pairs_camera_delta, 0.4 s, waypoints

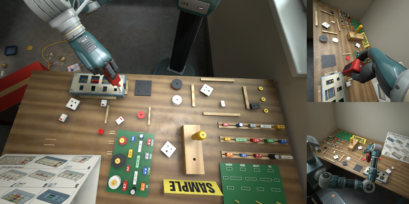R -156 -113 487, 1 34 94, 73 64 -24, 38, tips 15 18 124, 23 71 126, 6 71 126, -10 43 56, -22 42 51. Base. Camera 667, 1 -33 -95

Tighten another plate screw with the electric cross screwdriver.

position x=+0 y=-1 z=-2 rotation rx=+0.0 ry=+2.3 rz=+6.1 grip=-15 thumb thumb_x=+0 thumb_y=+10 thumb_z=-2 index index_x=-1 index_y=-7 index_z=-1 middle middle_x=+0 middle_y=-5 middle_z=-2 ring ring_x=+0 ring_y=+0 ring_z=+0 little little_x=+1 little_y=+0 little_z=+0 | base forward=+0 left=+0 turn_left=+0.0
